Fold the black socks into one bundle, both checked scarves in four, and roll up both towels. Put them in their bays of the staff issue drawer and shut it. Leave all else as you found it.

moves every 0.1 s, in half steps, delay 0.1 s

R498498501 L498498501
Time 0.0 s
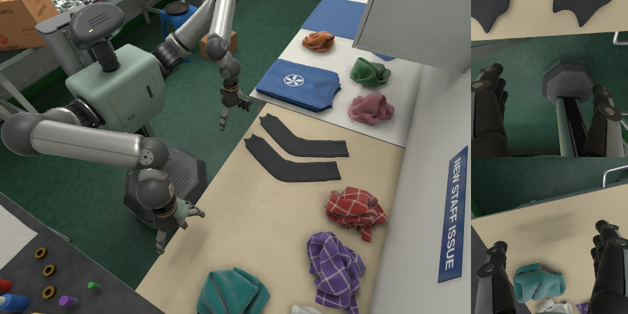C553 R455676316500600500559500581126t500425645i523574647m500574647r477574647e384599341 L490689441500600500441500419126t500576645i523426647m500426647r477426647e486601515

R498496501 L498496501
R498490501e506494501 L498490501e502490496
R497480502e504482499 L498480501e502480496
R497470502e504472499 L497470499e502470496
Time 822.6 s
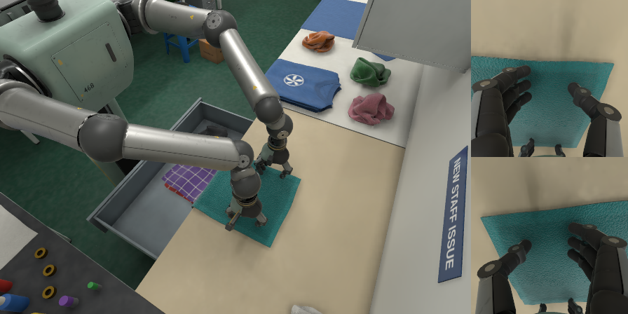C553 R505693332502600502412500548054t500463645i523535646m500535647r477535646e432594334 L528693374499600497588499452055t500537645i523465646m500465646r477465646e484591432

R494508501 L496510500499498498500
R496510500499500498500 L496510502
R495510503 L497510504499500498500
R488506507 L489506506
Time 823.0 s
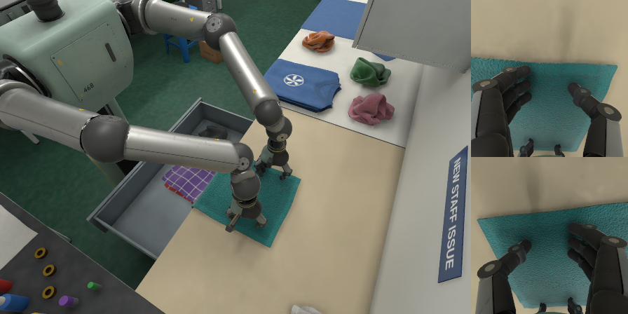C553 R505696332502600502412501548054t500463645i523535646m500535647r477535646e432596335 L528695374500600497588499453055t500537645i523465646m500465646r477465646e484593432

R482502509 L482502509
R479502511i500501501 L479500511
R477500512 L479498511
R478500510i500502501 L481498510
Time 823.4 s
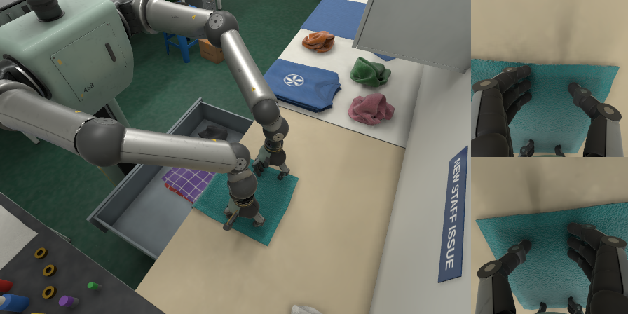C553 R503696334503600502412501548053t500463645i523534646m500534646r477535646e430595331 L525696375500600497588498452055t500537645i523465646m500465646r477465646e486592435

R478502510499500498500i500503501 L481500510
R479500511m500502501 L481500510i500499501
R477500512r500500501 L479498511
R479500511i500504501 L479498511
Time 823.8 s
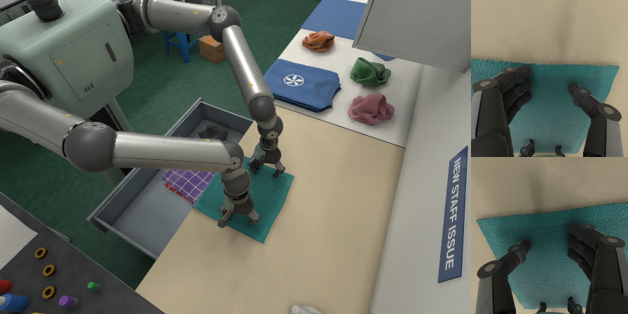C553 R499696336503600501412502547053t500463645i523534646m500535646r477535646e428593327 L521696377500600497588498452055t500537645i523465646m500465646r477465646e488591439

R481500510 L482498509t500499499i500501500
R489496506m500501500 L492494506t500499500i500499500m500501500
R497492499501500502500t500501500i500502500 L500490500501500502500i500501500m500500501
R504490495 L506486494i500500499m500501500r500501500
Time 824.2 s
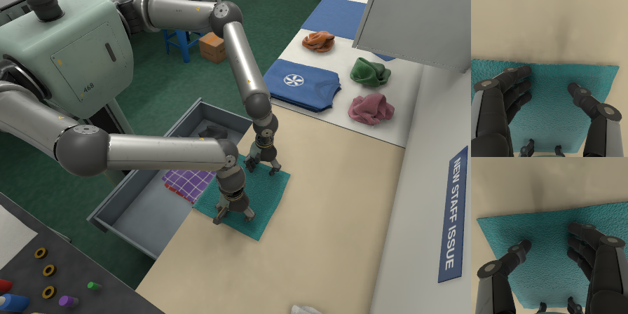C553 R496696337503600501412502548054t500463645i523535647m500535647r477535647e426592324 L518696379500600497588498453054t500537645i523466647m500465646r477465646e489589443

R506488494501500502500t500501500m500500499r500499499 L508486494501500502500i500501500r500500501
R507486496501500502500i500498499m500498499 L507486496t500499500r500501500
R505486497501500502500m500498500 L505486497501500502500
R511492494501500502500i500498500 L512490496
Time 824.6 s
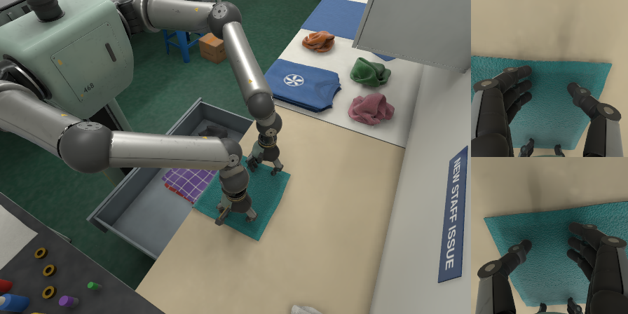C553 R498694336501600502412500547053t500464645i523536647m500535646r477534647e427591326 L520693378499600497588500453053t500536645i523466647m500466646r477465647e488589440

R513498491501500502500 L516496492
R517502489501500502500 L518500491
R517500489 L518500491501500502500
R515500490 L518498491
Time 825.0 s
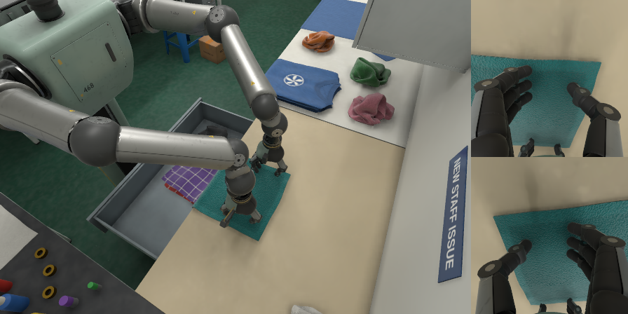C553 R501693334500600503412498547052t500464645i523534647m500534647r477534646e430593331 L524692376498600498588501452052t500536645i523466647m500466646r477466646e486590436

R515500490500500500500 L517498489
R515500490501500502500 L516500492
R514498492 L516498492
R507498496 L509496495
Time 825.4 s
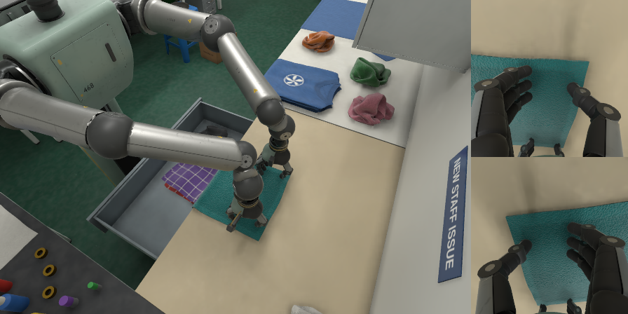C553 R506693332499600504412497547052t500464645i523534647m500534647r477534646e433597339 L528693374497600498588502452052t500536645i523466647m500466646r477466646e483593429

L500498500
hold
hold
hold
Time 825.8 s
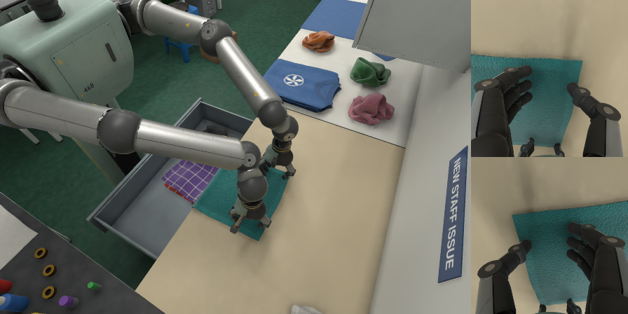C553 R507693331499600504412497547052t500464645i523534647m500534647r477534646e435600343 L530692373497600498588502452052t500536645i523466647m500466646r477466646e481594427

hold
R492496502
R489496501 L496498505
hold
L495498503
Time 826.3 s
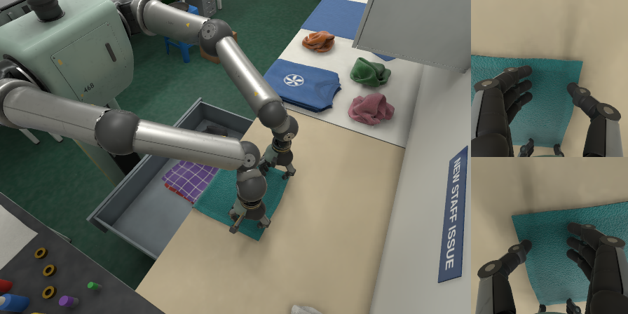C553 R507693331499600504412497547052t500464645i523534647m500534647r477534646e434599342 L530693373497600498588502452052t500536645i523466647m500466646r477466646e482594427

hold
hold
R497500499 L498500501
R501504497 L500502500t500499500
R501504497t500501500 L500502500m500501500
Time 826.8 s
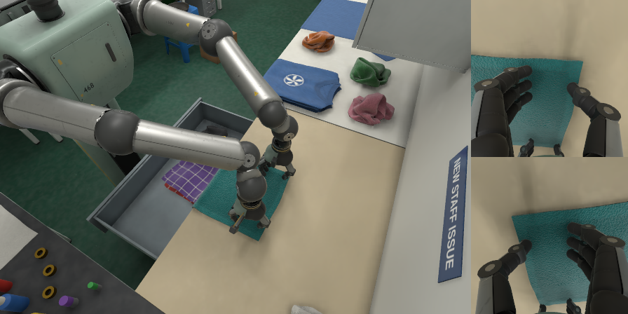C553 R507693331499600504412497547052t500464645i523534647m500534647r477534646e434599343 L530693373497600498588502452052t500536645i523466647m500466646r477466646e481594427

R501504497 L501502502
R497502495 L499504503
R492502493 L497504504
R488504490 L497504506
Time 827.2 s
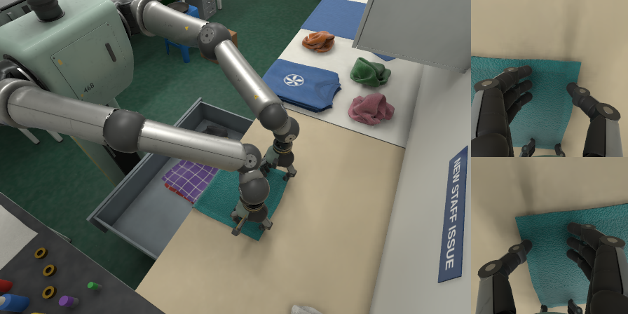C553 R509694330499600504412497547051t500464645i523534647m500534647r477534646e435603346 L531694373497600498588502452051t500535645i523466647m500466646r477466646e480596425

R486504491 L497504506
R488504495 L497506504
R491504500 L496506502501500502500
R494506501501500502500i500499500 L495508503
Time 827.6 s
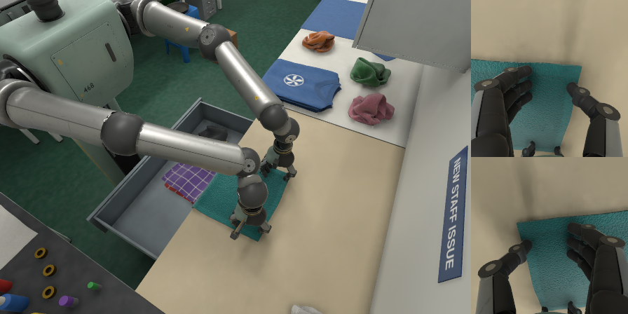C553 R508696328499600504412497547051t500465645i523534647m500534647r477534646e435603344 L531695373497600498588502452051t500535645i523466647m500467646r477466646e480597425

R494508501 L496506502
R492508502
hold
hold
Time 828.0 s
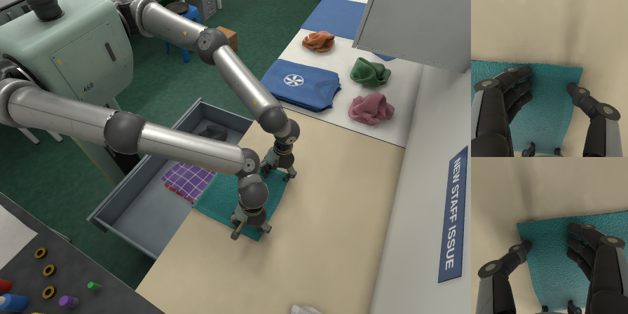C553 R508696328498600504412497547051t500465645i523534647m500534647r477534646e435605346 L531696373497600498588502452051t500535645i523466647m500467646r477466646e479599423

Rt500502500i500497500m500497500r500497500 Lt500498500i500503500m500502500r500503500
R492508502t500507499i500496499m500496499 Lt500494499m500503500
Rt500516497i500491499m500492499r500492499 Lt500485497i500508499m500508499r500508499
R490508503t500524494i500487498m500487498r500488498e499502498 L495502503501500502500t500476493i500512497m500512498r500512498
R489506506503500501500t500524493i500486498m500487498r500487498e499498494 Lt500476492i500514497m500514497r500513497
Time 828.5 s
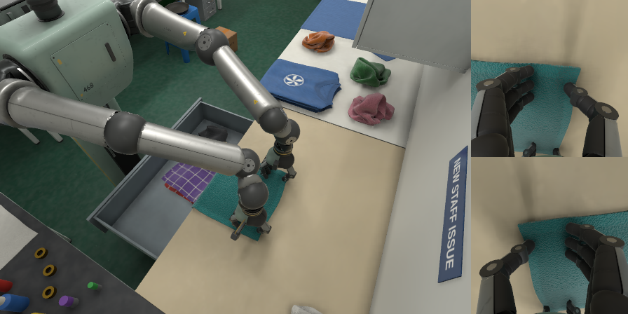C553 R508696328498600504412497547040t500472643i523530646m500529646r477530646e435605346 L531696373496600499588502452039t500528644i523471646m500471646r477471646e479599423

Rt500519494i500486498m500487498r500488498e499498494 L496500502t500480493i500513497m500513497r500512497
Ri500489498m500489498r500490498 Lt500489497i500510498m500510498r500509498
R496502500500500500500t500506500i500491499r500492499 L499498503t500496501i500507500m500506500r500506500
R494502501t500501502m500495500r500495500 L497500504503500501500t500501503i500503501r500503501
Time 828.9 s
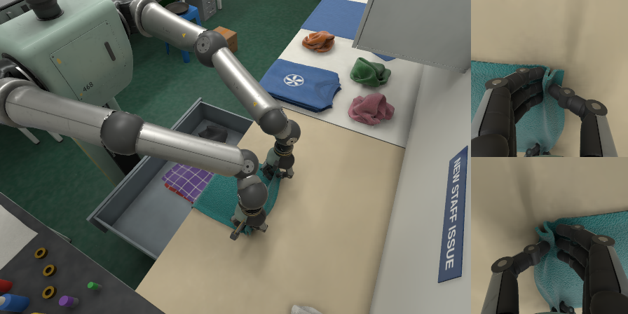C553 R507697328498600505412495547006t500493638i523517644m500516644r477517644e435603345 L531697373496600499588503452005t500507637i523485643m500484643r477484643e478600422

R493502504t500499503i500496501 Li500502501
Rr500498501 L496498502t500502502m500503500r500501501
Rt500501501i500497501m500496500r500497501 Lt500500501i500502500m500503500r500502500
R493504504503500501500t500502500i500496500m500496499r500496500 L497498504501500502500t500498500i500503500m500504500
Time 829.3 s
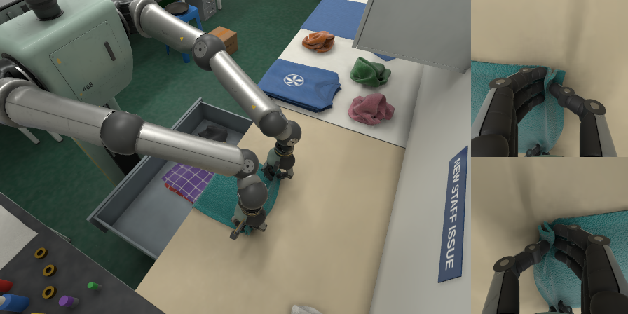C553 R507696329497600505412495547005t500492640i523514645m500514645r477514645e435603345 L531697373495600500588504452005t500509640i523487644m500486645r477486644e477601420

Rt500504499i500495499m500494499r500495499 L496498502t500496499i500504499m500505499r500504499
R493504504t500508497i500493498m500492498r500493498e503518510 L496500500499500503500t500490496i500507499m500508498r500506499
Rt500511496i500492498m500491498r500493498e502516508 L495500503499500503500t500488495i500507498m500509497r500507498
R493504504t500513494i500491497m500489496r500492497e500506500 Lt500487494i500507498m500510497r500507498
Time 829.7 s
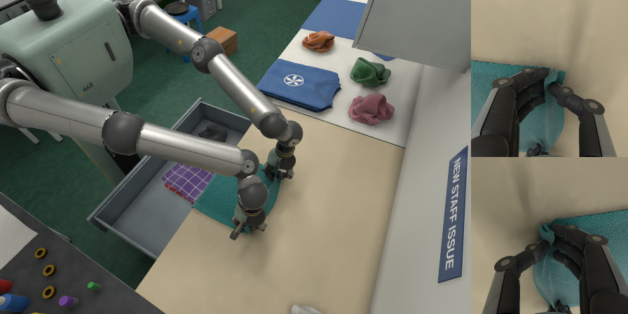C553 R507696329497600506412494547003t500493641i523511644m500513645r477510644e435604345 L531697373493600500588506452003t500507640i523490644m500486645r477490644e475603419

R493502504501502502500t500514494i500492498e500494496 L496498505t500487494i500506498m500512497r500506499
Rt500514493m500488496r500494498e499504503 Lt500487493i500505498m500512496r500506498
R492504502i500493498r500494498e498518510 Li500504499m500513496
Rm500487495e498518508 Lt500486493i500504499m500514495r500505498
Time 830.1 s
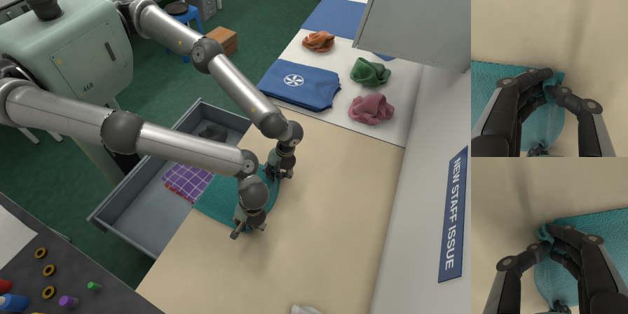C553 R507696329496600506412493548002t500494641i523507644m500513646r477507644e435602345 L531697373493600500588506452002t500506641i523496643m500486646r477494644e475603419

Rt500514493r500494498
Ri500494498 Lr500505498
Lt500486492r500506498
Rm500486495 Lm500515495
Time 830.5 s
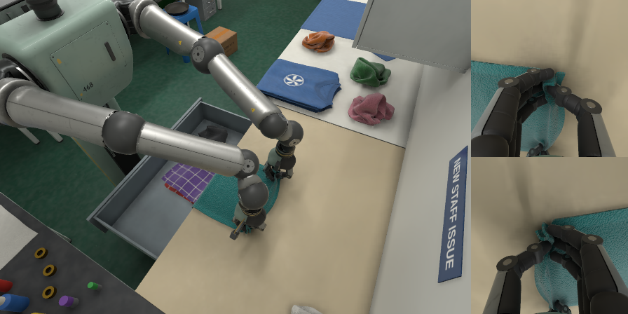C553 R507696329496600506412494548002t500494641i523506644m500513646r477506644e435603345 L531697373493600500588506452002t500505641i523497643m500486646r477494644e475603419

Rt500515492
Lt500485492i500503499
Rr500494498
hold
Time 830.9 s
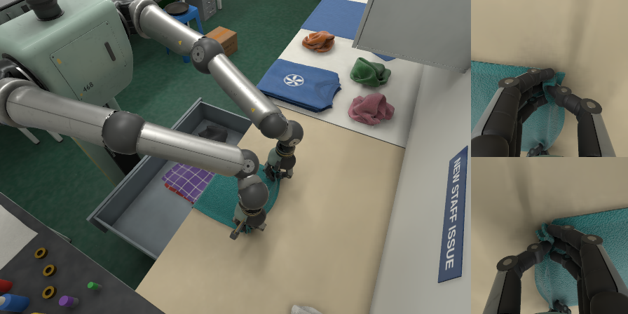C553 R507696329496600506412494548002t500494641i523506644m500513646r477506644e435603345 L531697373493600500588506452002t500506641i523498642m500486646r477494644e475603419

hold
R490504503499500498500 L494500506499498498500m500516495r500506498
R488502504498500496500 L492496506498500496500
R488498504497500495500e497492477 L490494507497500495500
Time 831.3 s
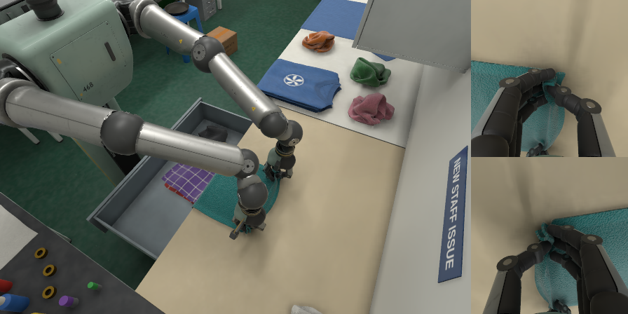C553 R506696329497600506412495547002t500494641i523506644m500513646r477506644e435603344 L531697373494600500588505453002t500505642i523499642m500486647r477494644e476603419

R488494504495500496500i500494498 L489490506497500495500t500484491r500506497
R488490504495500496500m500485495 L490486507497500495500i500502499m500516494r500506497
R489486506497500495500r500495498 L489482506497500495500
R490482503497500495500t500515492 L489480506497500495500
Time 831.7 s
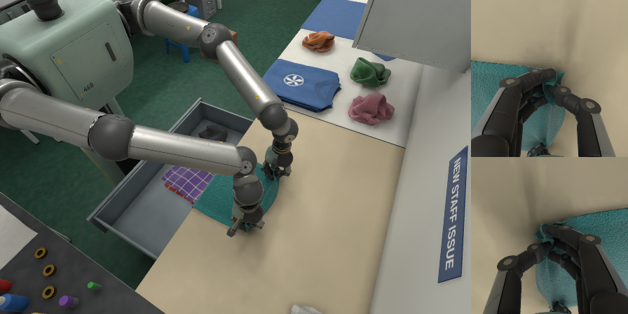C553 R506695330501600503412499548002t500494642i523504644m500514646r477504643e433598338 L530695374498600498588501452002t500505642i523499642m500486647r477495644e481597426

R492480502496500493500i500495498r500496498 L489480506497500495500i500502500
R493480504497500495500t500516492 L491480505497498495500
R493480504497500495500m500484495 L489480506497498495500
R491480505496500493500t500516491r500497499 L489478506496500493500
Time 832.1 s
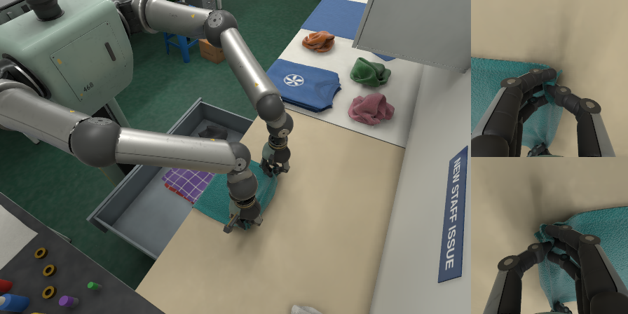C553 R505691330505600501412504548002t500495642i523503644m500514647r477502643e430593330 L528691374502600496588497453002t500505642i523500642m500486647r477495644e485591434

R491476505495500491500i500495498m500483494r500496499 L489476506495500491500m500517494r500506498
R491470505495500491500i500494498 L489470506495500491500
R491468505497500490500t500517491 L491468505494500492500t500484491e511486533
R491466505497500490500m500482494 L489466506494500492500e510490531
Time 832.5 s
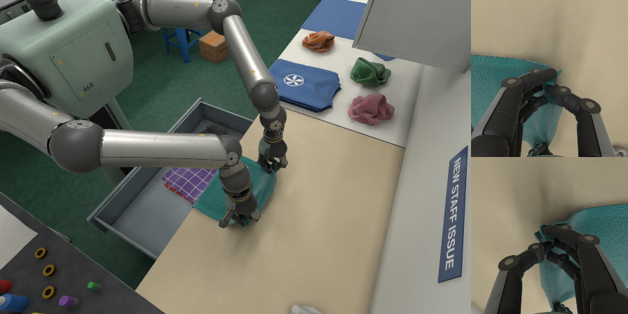C553 R503686331511599498413511547002t500495642i523503644m500514647r477500643e426588323 L527685375508599492588489453002t500505642i523501642m500486647r477496644e488586442

R489464506495500491500t500517490 L489464506494500492500r500506497e507484526
R489458506495500491500i500495498m500481493r500497499 L488460504495500491500
R488454507497500490500t500517490 L488458507495500491500i500502499
R487450505497500490500 L488454507494498492500
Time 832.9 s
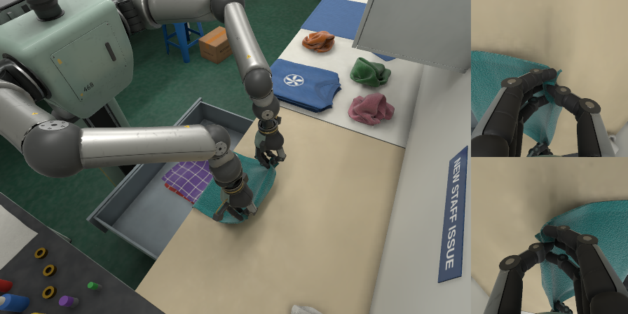C553 R502679332518598495414518547001t500495642i523500643m500514648r477499642e421582317 L525677376514598488587482454002t500505642i523501642m500486647r477496644e490582449

R488450507497500490500 L488452507494498492500
R489448508495500491500 L488450507495500491500
R488446507495502491500 L489448506495500491500
R488444507497502490500 L488444504494500492500
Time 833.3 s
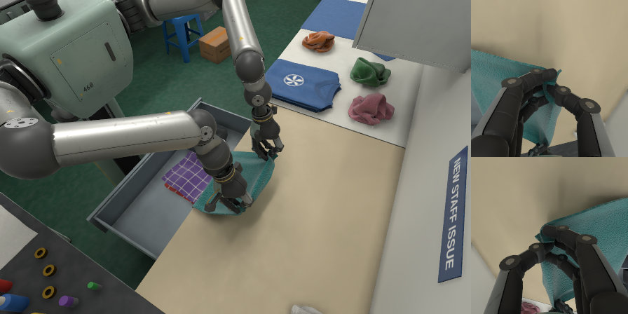C553 R499668333525597492415526547001t500496642i523500643m500514648r477498642e416576313 L523667377521597484586474456002t500505642i523501642m500486647r477496644e490576457

R487448505498500492500 L489448506494500494500
R491464505497500495500 L491466505497500495500
hold
hold
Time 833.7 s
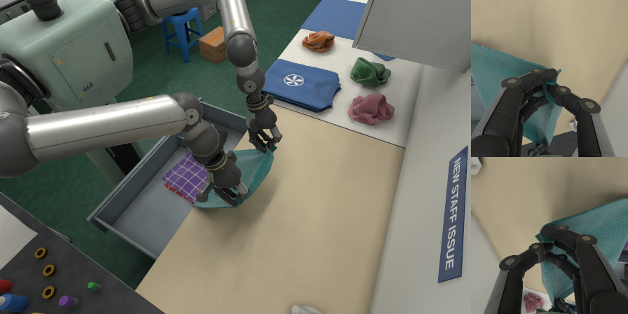C553 R498659334530595490417531547001t500496642i523500643m500514648r477498642e412570310 L521658378525595481585469456002t500505642i523501642m500486647r477496644e490571462

hold
Rm500480493
hold
R498496501 L497496499
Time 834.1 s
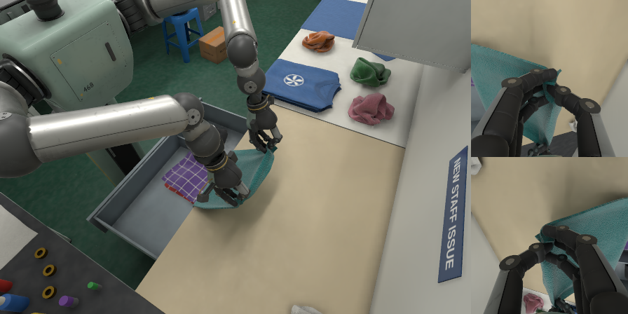C553 R498659334530595490417531547001t500496642i523499643m500514648r477498642e412570310 L522659377525595481585469456002t500505642i523501642m500486647r477496644e490571462

hold
hold
hold
R498498501
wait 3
